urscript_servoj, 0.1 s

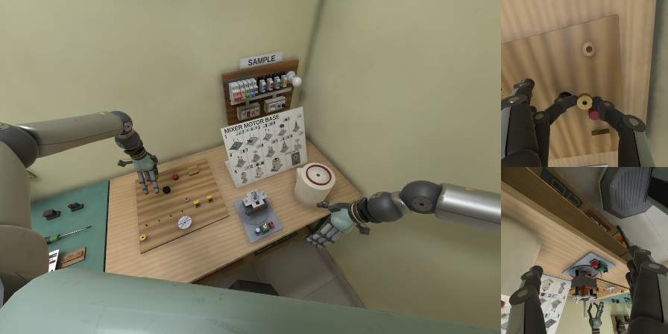R joints 92 70 -124 126 -37 -4 -29, 400 -206 947, 11 46 -88, -97 25 1, 126, tips 0 -75 145, 23 74 147, 0 74 147, -23 74 146. L joints 88 54 -120 65 -61 12 -60, 558 510 901, 0 0 -100, 97 26 0, 18, tips 0 19 144, 23 -81 144, 0 -16 146, -23 -84 143. Torso joints 849. Base. Head 7 51. Camera 131 10 1570, 62 7 -78, 11 -99 0
servoj([1.6100, 1.2192, -2.1610, 2.1929, -0.6502, -0.0732, -0.5048]) # right
rq_move(0) # right
set_thumb([0.000, -0.075, 0.145]) # right
set_index([0.023, 0.074, 0.147]) # right
set_middle([0.000, 0.074, 0.147]) # right
set_ring([-0.023, 0.074, 0.146]) # right
servoj([1.5369, 0.9339, -2.0888, 1.1304, -1.0580, 0.2021, -1.0527]) # left
rq_move(219) # left
set_thumb([0.000, 0.019, 0.144]) # left
set_index([0.023, -0.081, 0.144]) # left
set_middle([0.000, -0.016, 0.146]) # left
set_ring([-0.023, -0.084, 0.143]) # left
set_torso([0.849])
set_base([0.000, 0.000, 0.0000])
set_head([0.1151, 0.8897])

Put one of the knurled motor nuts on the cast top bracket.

servoj([1.6099, 1.2187, -2.1609, 2.1917, -0.6503, -0.0725, -0.5047]) # right
set_thumb([0.000, -0.076, 0.145]) # right
set_middle([0.000, 0.074, 0.146]) # right
servoj([1.5651, 0.9666, -2.0412, 1.3280, -1.1061, 0.1058, -0.9209]) # left
rq_move(249) # left
set_thumb([0.000, 0.009, 0.140]) # left
set_middle([0.000, 0.001, 0.139]) # left
set_ring([-0.023, -0.088, 0.140]) # left
set_base([0.000, 0.000, 0.0002])
